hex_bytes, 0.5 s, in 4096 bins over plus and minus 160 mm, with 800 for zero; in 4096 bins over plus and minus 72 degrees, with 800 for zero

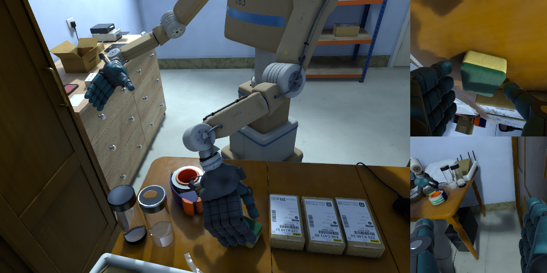R -452 538 1087, 10 26 -96, -96 29 -2, 156, tips 0 -96 181, 43 93 184, 14 93 184, -14 93 184, -43 93 184. L 60 643 461, 41 79 -45, 48 23 85, 88, tips 0 58 181, 43 -56 184, 14 -56 184, -14 -56 184, -43 -56 184. Camera 688, -4 59 80, 100 7 0

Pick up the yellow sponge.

8008008018008008000008008008008008008008008008008008008008008008007FF8008008008008009D68007488018008D48018008D48018008D48018008D4801
